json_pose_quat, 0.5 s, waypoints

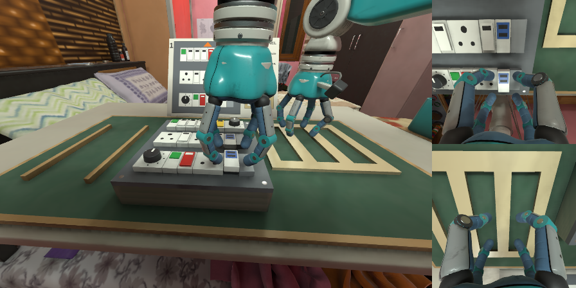R 554 -89 55, 1 1 -100, 56 83 1, 57, tips 0 -35 123, 35 0 123, 0 35 123, -35 0 123. L 358 45 92, 0 2 -100, 82 -57 -1, 44, tips 0 28 123, 30 0 123, 0 -29 123, -29 0 123. Camera 165 22 209, 84 21 -50, 24 -97 0
{"right": {"position": [0.554, -0.089, 0.055], "rotation": [0.004, 0.296, 0.955, 0.004], "gripper": 0.057, "thumb": [0.000, -0.035, 0.123], "index": [0.035, 0.000, 0.123], "middle": [0.000, 0.035, 0.123], "ring": [-0.035, 0.000, 0.123]}, "left": {"position": [0.358, 0.045, 0.092], "rotation": [0.008, -0.887, -0.462, -0.007], "gripper": 0.044, "thumb": [0.000, 0.028, 0.123], "index": [0.030, 0.000, 0.123], "middle": [0.000, -0.029, 0.123], "ring": [-0.029, 0.000, 0.123]}}

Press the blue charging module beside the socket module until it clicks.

{"right": {"rotation": [0.001, 0.291, 0.957, 0.003]}, "left": {"rotation": [0.008, -0.885, -0.466, -0.008], "gripper": 0.010, "thumb": [0.000, 0.011, 0.123], "index": [0.009, 0.000, 0.123], "middle": [0.000, -0.013, 0.123], "ring": [-0.013, 0.000, 0.123]}}
